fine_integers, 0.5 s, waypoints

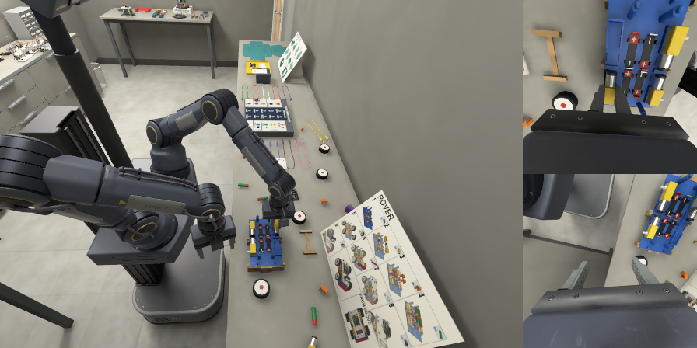R 293 -266 191, 0 0 -100, 95 32 0, 80. L 494 -111 67, 0 -2 -100, -100 0 0, 17. Base. Camera 379 -607 853, 7 70 -71, 100 -5 4
29345,-26620,19091,-18370,-25485,26,7956,49385,-11076,6651,22118,-22151,213,1746,0,0,0

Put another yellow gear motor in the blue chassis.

29386,-26633,19061,-18327,-25489,-4,7956,49315,-11102,4756,22138,-22176,150,0,24,-30,2
